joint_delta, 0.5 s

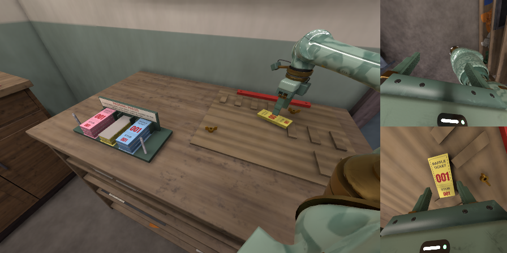R joints 90 103 -68 98 135 -120 34, 358 -603 73, 0 0 -100, 4 -100 0, 62. L joints -33 76 64 139 146 -136 89, 320 403 58, 0 0 -100, 0 -100 0, 110. Torso joints 197. Base. Head -37 41. Camera 199 -51 386, 60 -45 -66, -60 -80 0

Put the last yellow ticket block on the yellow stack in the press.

R480484490500477502515500 L500501500500500500500500 B500500500
